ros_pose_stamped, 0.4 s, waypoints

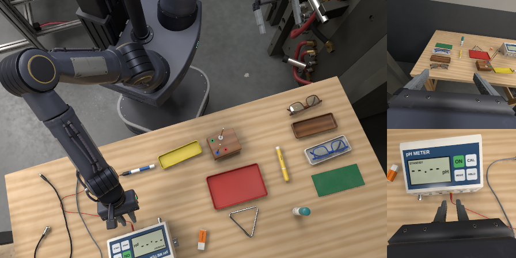R 215 -644 57, 32 -38 -87, -78 -63 -1, 22. L 446 76 241, 56 -68 -47, -77 -64 2, 110. Camera 396 -542 1022, -10 25 -96, 93 36 0
right_pose: {position: {x: 0.2149, y: -0.6441, z: 0.0568}, orientation: {x: 0.872, y: -0.416, z: 0.234, w: 0.109}}
right_gripper: {position: 0.0223}
left_pose: {position: {x: 0.4459, y: 0.0761, z: 0.2406}, orientation: {x: 0.780, y: -0.357, z: 0.462, w: 0.225}}
left_gripper: {position: 0.1100}

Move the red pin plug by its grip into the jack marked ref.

right_pose: {position: {x: 0.2239, y: -0.6554, z: 0.0313}, orientation: {x: 0.872, y: -0.416, z: 0.234, w: 0.110}}
left_pose: {position: {x: 0.4454, y: 0.0772, z: 0.2408}, orientation: {x: 0.780, y: -0.357, z: 0.463, w: 0.225}}
